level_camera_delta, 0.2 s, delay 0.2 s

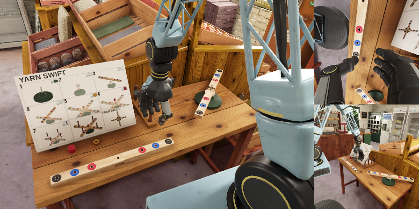R 30 561 648, 0 100 1, -56 -1 83, 45, tips 0 -35 176, 30 33 178, 0 33 178, -30 33 178. Base. Camera 705, 4 62 79, 100 -6 0

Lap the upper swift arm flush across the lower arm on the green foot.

R435520426499513500499t500500500i500500500m500500500r500499500 B500500500
